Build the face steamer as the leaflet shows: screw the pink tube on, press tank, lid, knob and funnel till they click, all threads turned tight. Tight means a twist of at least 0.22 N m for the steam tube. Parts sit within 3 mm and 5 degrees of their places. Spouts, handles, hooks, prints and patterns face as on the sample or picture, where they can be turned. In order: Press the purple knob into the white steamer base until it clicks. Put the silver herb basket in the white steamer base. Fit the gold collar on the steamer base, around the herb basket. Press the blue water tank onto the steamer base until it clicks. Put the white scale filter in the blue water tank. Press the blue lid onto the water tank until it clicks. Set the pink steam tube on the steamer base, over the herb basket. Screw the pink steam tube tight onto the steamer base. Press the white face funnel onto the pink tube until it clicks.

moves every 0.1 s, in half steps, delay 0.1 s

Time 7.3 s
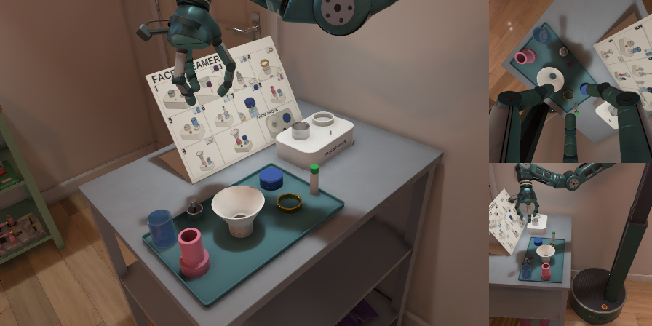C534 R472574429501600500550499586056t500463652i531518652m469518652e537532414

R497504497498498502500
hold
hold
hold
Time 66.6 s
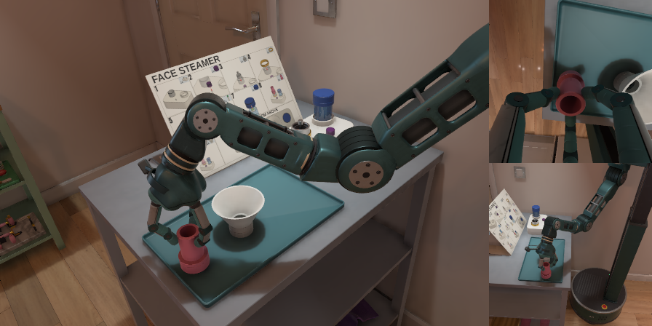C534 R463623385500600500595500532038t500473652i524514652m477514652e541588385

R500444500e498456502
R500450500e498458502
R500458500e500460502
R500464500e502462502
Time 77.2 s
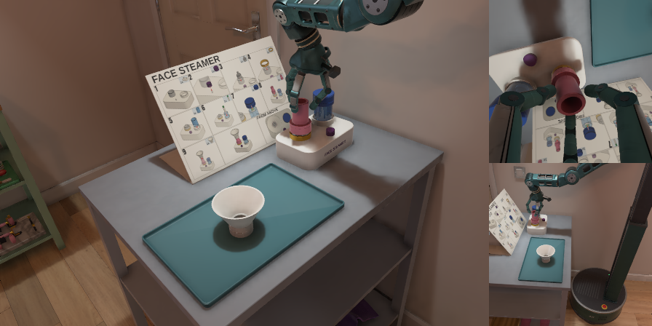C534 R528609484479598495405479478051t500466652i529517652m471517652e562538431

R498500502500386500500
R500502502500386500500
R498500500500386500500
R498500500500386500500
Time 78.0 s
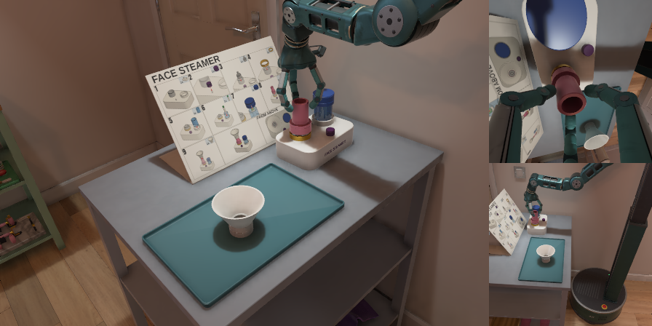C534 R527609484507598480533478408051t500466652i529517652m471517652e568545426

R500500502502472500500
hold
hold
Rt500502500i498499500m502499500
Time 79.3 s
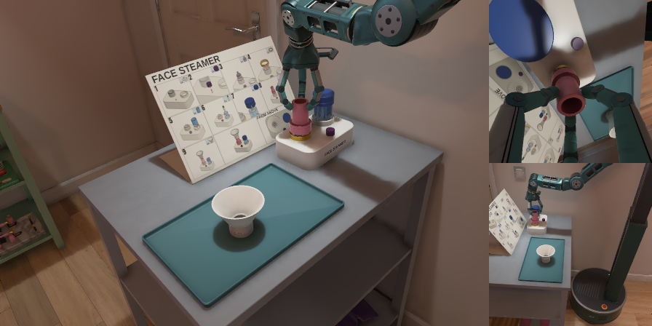C534 R528610484491598481460479411039t500472652i524514652m476514652e565543427

R501500496500616500500
R501498496500616500500
R499498496500614500500
R499500496500614500500
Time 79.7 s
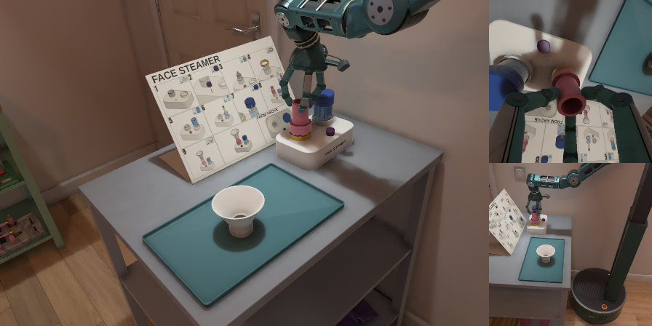C534 R528610484480598494406479472039t500472652i524514652m476514652e562538431

R497498497500614500500
R497498497498614500500
R497500497498614500500
R495498497500614500500
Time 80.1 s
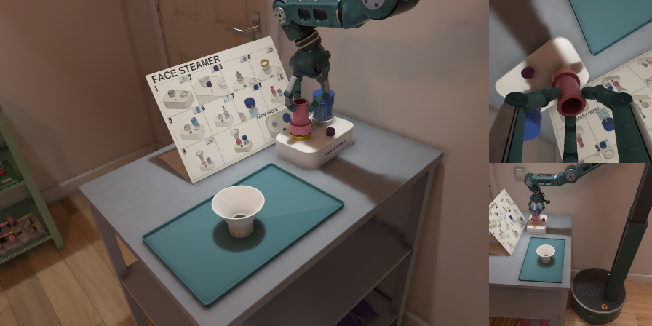C534 R528610484482598511417479552039t500472652i524514652m476514652e561533435

R496498499500614500500
R496498499500614502500
R496498499500614502500
R496498501500614500500
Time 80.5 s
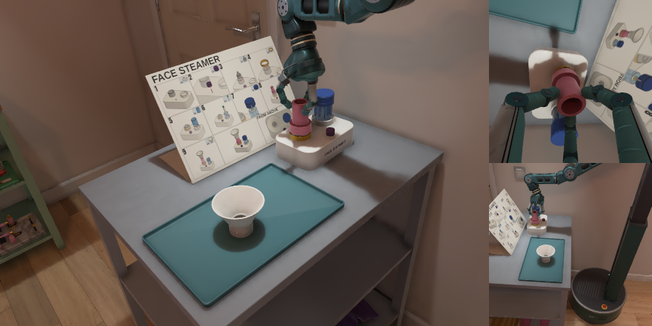C534 R528610483497598521484479597039t500472652i524514652m476514652e564534436

R496500501500614500500
R496500501500614500500
R497498503502614502500
R497498503502614500500
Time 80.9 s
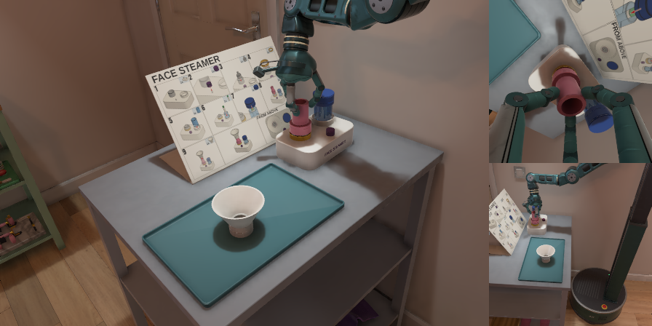C534 R527610484514598516562479576039t500473652i524514652m476514652e567539433

R498498502500614500500
R498500502500614500500
R500500502502614500500
R500498502502614500500
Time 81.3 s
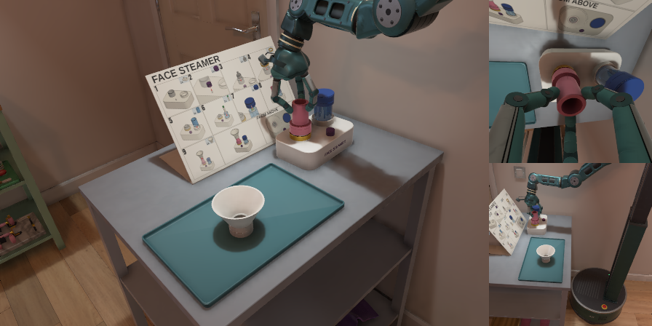C534 R527610484521598500598479504039t500473652i524514652m476514652e569544429

R500498502502614500500
R500498502500606500500
R500498502500568502500
hold
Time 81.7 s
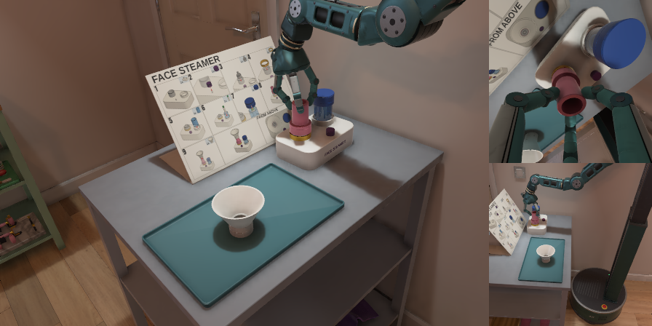C534 R527610484515598485572479434038t500473652i524514652m476514652e569546427

R500498498502504500500
hold
hold
hold
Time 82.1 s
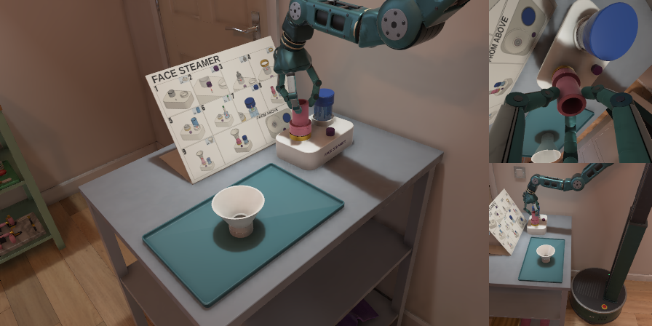C534 R527610484514598486568480430038t500473652i524514652m476514652e569546426

hold
hold
R500496498
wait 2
Rt500509497i488493495m511493496
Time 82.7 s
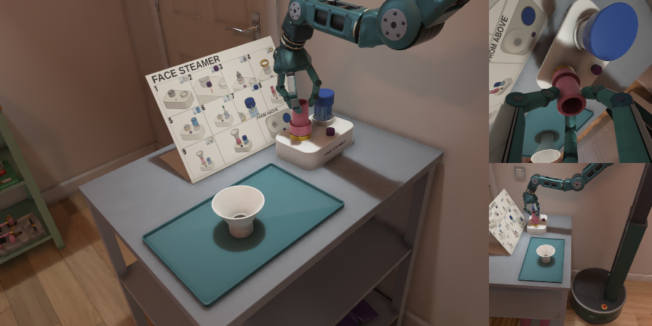C534 R527610484514598486569480430038t500473652i524514652m476514652e569546426

R500496498500498500500t500503499i496497499m504498499
Rt500499500i501500500m499500500
R500498498500488498500t500499500m499501500
R499498496498450498500t500499500i501501500m498501500
R499498494498410500500t500498500i502501500m498501500
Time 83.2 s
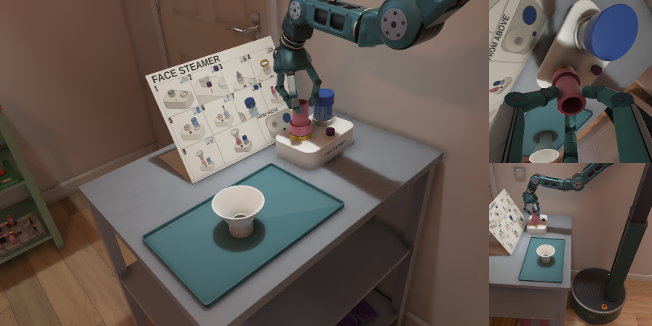C534 R527610484516598487574479436043t500470652i526515653m474515652e569545427

R501500496500390500500t500497500i502501500m498501500
R500502498500386500500t500497499i502501499
R500500498500386500500t500499499
R500500498498386500500
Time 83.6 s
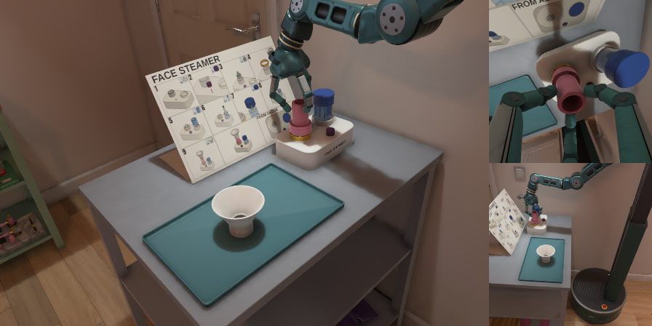C534 R527610483521598502597479509048t500467652i528516652m473516652e569543429

R502500498498384500500t500500501m499501500
R502498500500386502500t500499501
R504500499500386500500
R504500499500386500500m499501500
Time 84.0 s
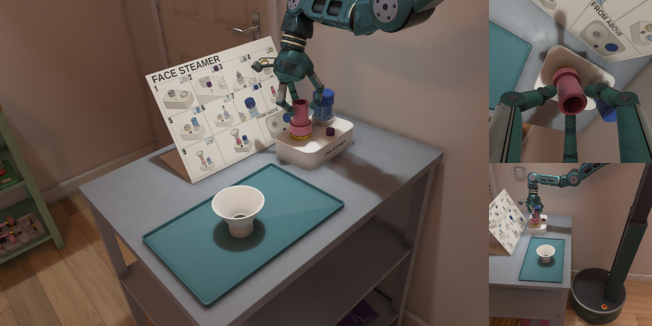C534 R527610483512598517557479579049t500467652i529517652m472516652e566538433

R502498500498386500500
R502500500498386500500
R502500502500386500500
R502500502500386500500
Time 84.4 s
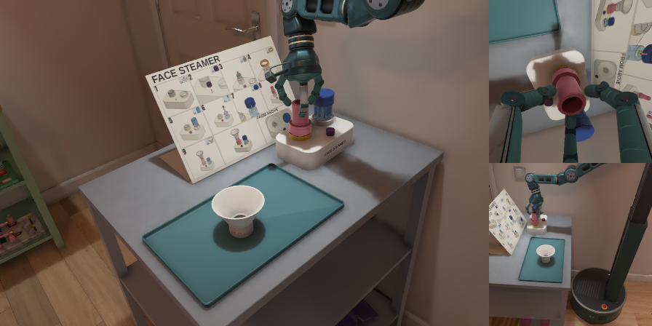C534 R528610483495598520478479595050t500467652i529517652m471517652e563534436

R500498500500386500500
R500498500500386500500i501500501
R500500502500386500500
R500502502500384498500
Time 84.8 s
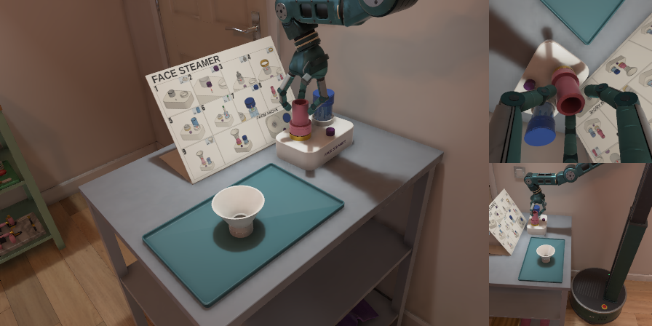C534 R528610483481598510414479547051t500467652i529517652m471517652e562534434

R500500502502386500500
R500500502502386500500
R500500502500386500500
R498500500500386500500
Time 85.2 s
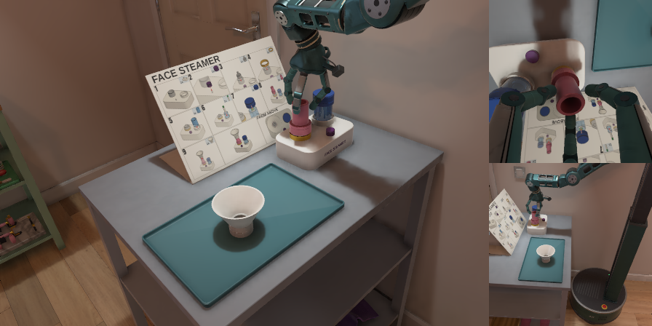C534 R528610484480598493408479466051t500467652i530517653m471517652e563539430

R498500500500386500500
R498500500500386500500
R498500502500386500500
R498500500500386500500
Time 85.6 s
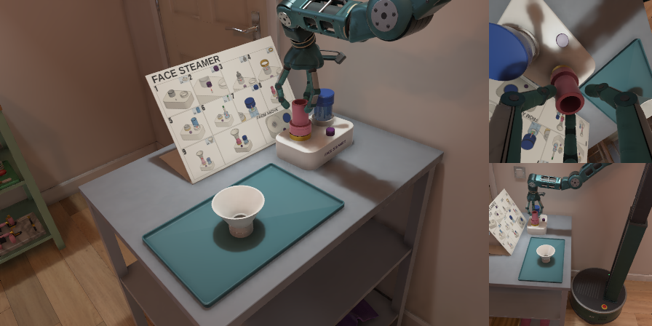C534 R528610484493598480465478409051t500467652i530517653m471517652e566544427

R498500498500386502500
R498500500500394502500
R500500502502434500500
R500500502502476500500
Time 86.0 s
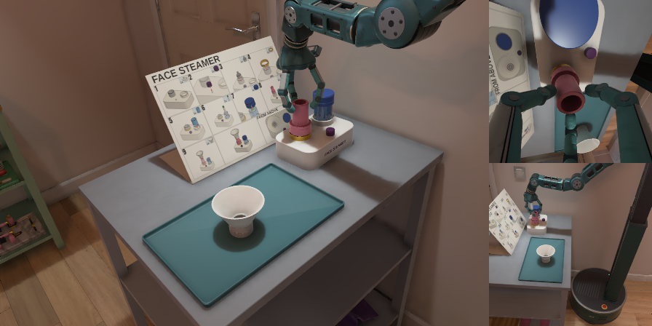C534 R527610484509598481540479411051t500467652i530517653m471517652e568546426

hold
hold
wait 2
R502502500
hold
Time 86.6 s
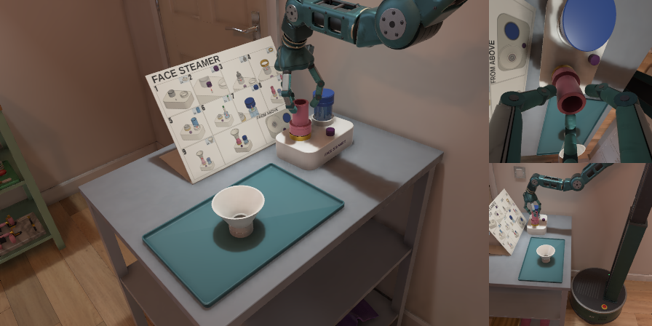C534 R527610484509598482544479412051t500467652i530517653m471517652e568546426

hold
hold
Rt500505500i495497500m504498500
R500500500500502500500
Rt500505500i495497500m504498500
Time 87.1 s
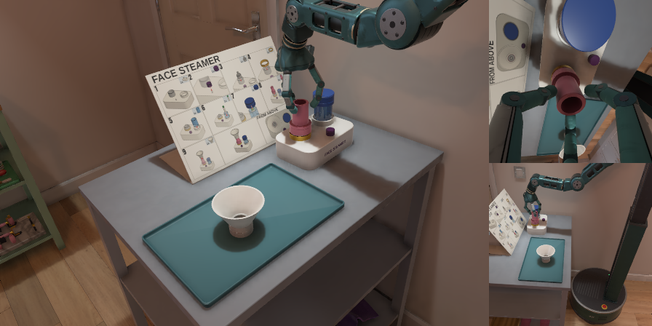C534 R528610484509598482543479412045t500470653i527515653m473516652e568546426

R502500500500510500500t500500499i495497500m504498500
R504500499498548500500t500499500i499499500m504498500
R504500499498590500500t500502500i498499499m501499500
R502500500500610500500t500511497i489493495m510494496
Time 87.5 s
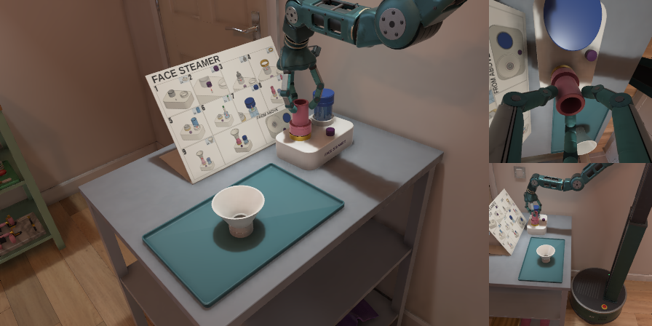C534 R528610484502598478511478403042t500469653i524514653m475514653e568545426

R502500500502614498500t500520493i479488489m519489490
R502500500500614498500t500524489i473484485m526484485
R502500498500612500500i475485485
R502498498500614500500i475485486
